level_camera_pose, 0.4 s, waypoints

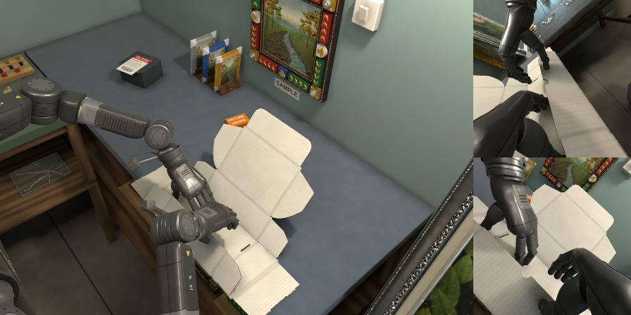R -59 869 625, 10 98 15, 58 -18 80, 43, tips 15 18 124, 21 75 125, 4 76 125, -12 76 122, -27 78 109. L -132 914 732, 3 100 -2, -69 4 72, 96, tips 15 13 123, 21 -106 124, 4 -106 125, -13 -107 122, -28 -104 102. Base. Camera 928, 0 70 71, 100 0 0
R485717406510598515558482580043t500500500i500500500m500500500r500500500l500500500 L467728433503600498431504572096t500500500i500500500m500500500r500500500l500500500 B500500500

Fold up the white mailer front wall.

R476713399513597521552475581034t500508499 L466731433502600498431502572096t499497501i501500501m500498501
